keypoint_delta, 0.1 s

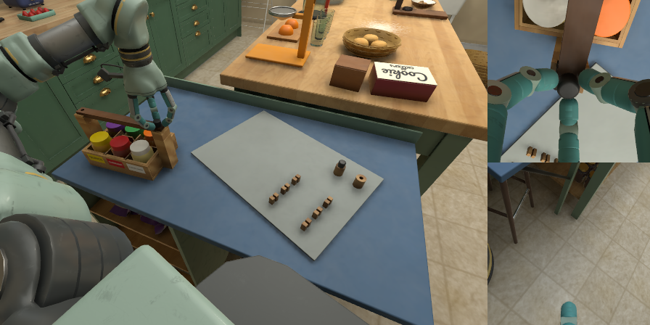R 507 323 -138, -2 57 82, 99 15 -8, 142, tips 0 -82 147, 71 41 147, -71 41 147. L -217 362 494, 0 100 0, -39 0 92, 21, tips 0 18 147, 16 -10 147, -16 -9 146. Base. Head 38 46. Camera 522, 0 72 69, 100 0 0

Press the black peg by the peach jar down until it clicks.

R500500500500500500500500500m500500500 L500500500502500494498500506t500497500i498501500m505502500 B500500500
